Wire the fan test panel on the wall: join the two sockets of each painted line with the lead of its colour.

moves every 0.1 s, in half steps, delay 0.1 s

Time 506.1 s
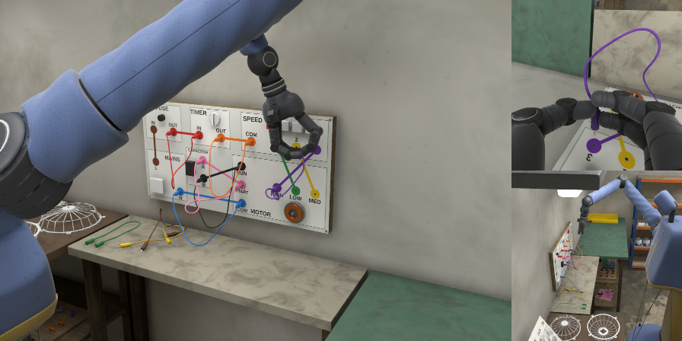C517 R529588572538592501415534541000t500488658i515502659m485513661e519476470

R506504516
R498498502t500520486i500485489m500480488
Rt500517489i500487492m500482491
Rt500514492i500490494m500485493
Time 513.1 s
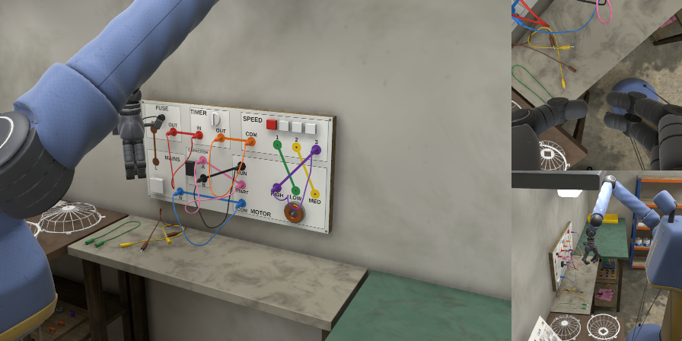C517 R410612593501600499539499408020t500477658i515521660m485520660e476473529

R409586554502446502500e424552593
R409586554502446502500e420556586
R411586552502448500500e416558580
R413582550502450500500e415558574
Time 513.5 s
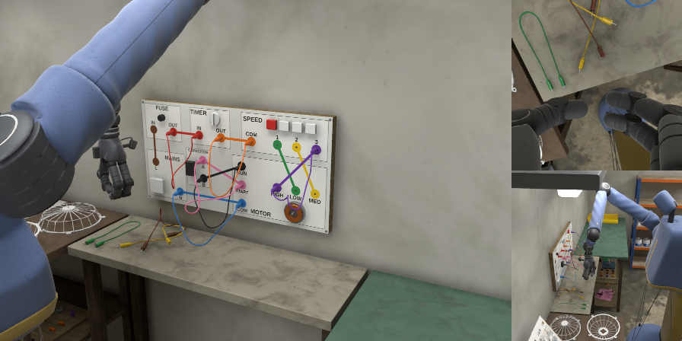C517 R391631605500600498572499431020t500477658i515521660m485520660e457484548

R421572546502456502500e425552561
R435562539502462502500
R451546527504472500500
R466530517504480500500e480540526
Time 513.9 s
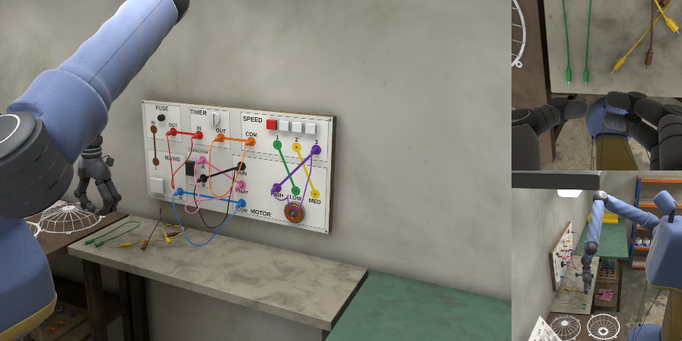C517 R377645613500600498589499455020t500477658i515521660m485520660e444492557

R482514510e502532516
hold
hold
hold
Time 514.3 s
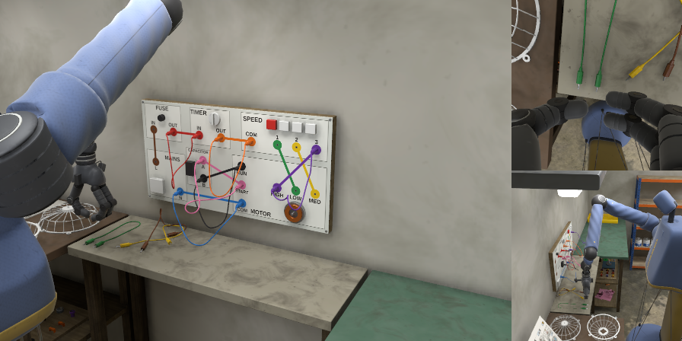C517 R373649616500600500593500463020t500478658i515521660m485520660e441496561

hold
R500512504502500502500
R504528508502500506500
R510544514504498510500
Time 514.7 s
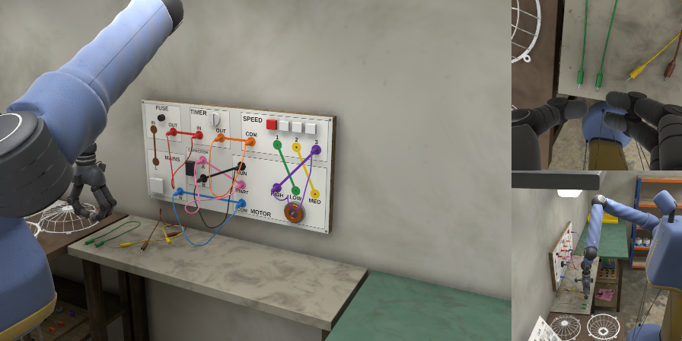C517 R373650616499600500593501463020t500477658i515521660m485520660e442497561

R514556518508498512500
R514564518508500510500
R512566516508500510500
R508556510506500508500
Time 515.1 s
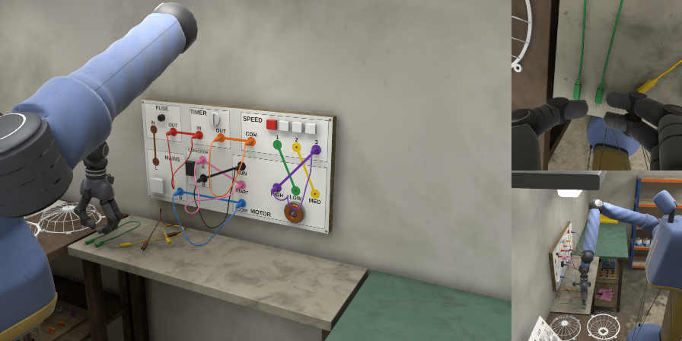C517 R376662620492600504593509463020t500477658i515521660m485520660e450508563

R504542506
R498528502502500502500e498526508
R496522498
R498510500
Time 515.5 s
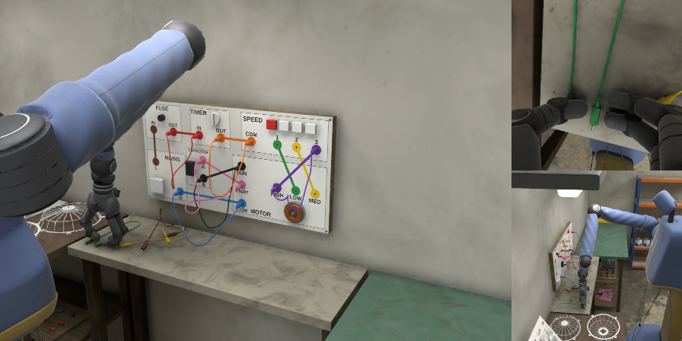C517 R377673622487599506592514464020t500478658i515521660m485520660e453517565

R498506500m500501501
Ri500501501
Rt500501500m500502502
hold
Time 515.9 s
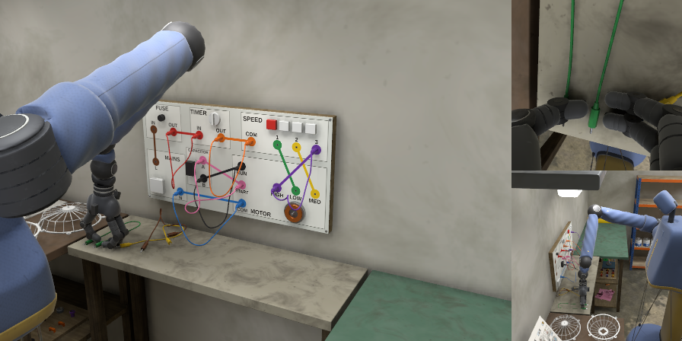C517 R377674622487599506592514464019t500478658i515519659m485519658e453517565

Rt500504500i500498501m500498502
Rt500505500i500496501m500497502
R496504500
Rt500504501i500496501m500497502
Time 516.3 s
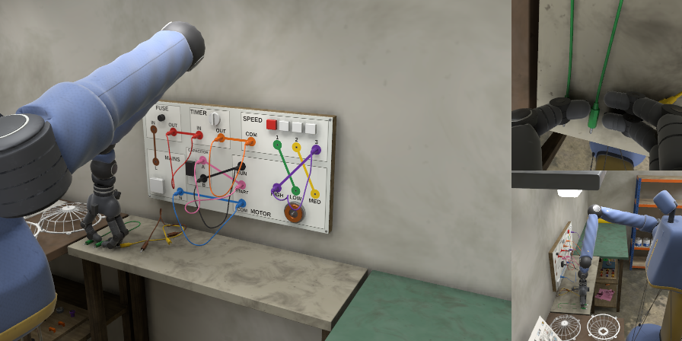C517 R377674622488599506592514464014t500481658i515518659m485517659e453517565

Ri500496500m500496501
Rt500503500i500496500m500496501
Rt500499500i500495500m500496501
Rm500501501
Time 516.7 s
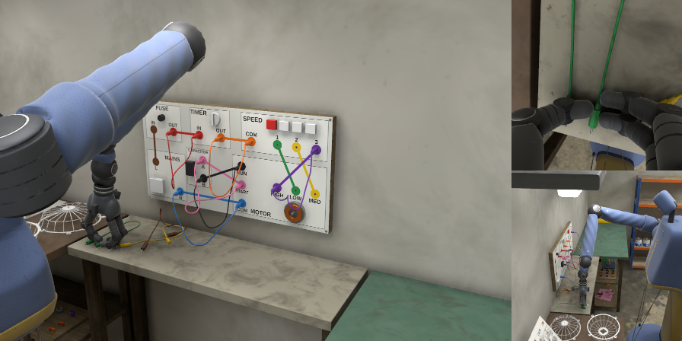C517 R377674622487599507592515464005t500484659i515512660m485513659e454517565

Ri500495500
Ri500495500m500503501
Ri500495500
Ri500495500
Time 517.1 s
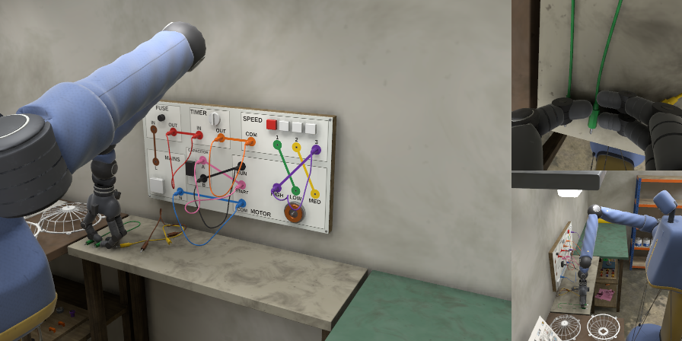C517 R377674622487599507592515464005t500483659i515509660m485512659e454518565

Rt500502500i500499500m500501501
Rt500505498i500498498m500498500
R498500498
R498484498
